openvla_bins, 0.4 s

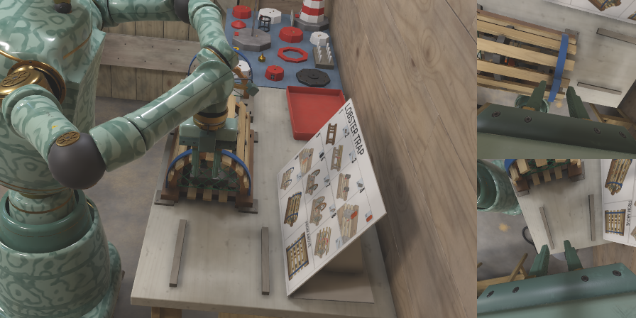R -69 22 1165, -10 80 60, 99 9 3, 29. L -63 -51 1336, -9 79 60, -3 60 -80, 40. Base. Camera 956, 9 -79 -60

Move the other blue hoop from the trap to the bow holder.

128 128 128 128 128 128 70 127 141 138 127 127 129 93 128 128 128
